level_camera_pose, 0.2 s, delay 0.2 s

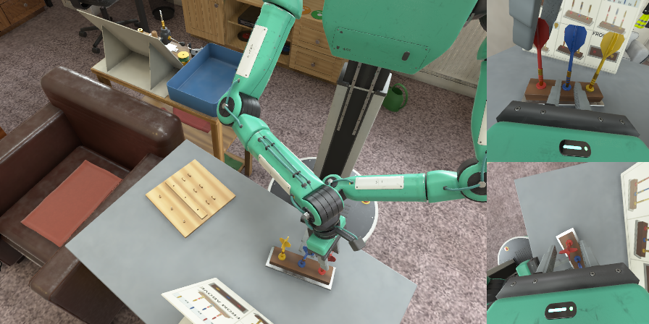R 227 870 338, 24 95 -21, -62 -2 -79, 48. L 186 949 389, -46 26 -85, -88 0 48, 26. Base. Camera 1012, 0 80 60, 100 0 0
R557718335524595479438498421048 L546737347454526415412500548026 B500500500

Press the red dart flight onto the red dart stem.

R557715335524595479438498421048
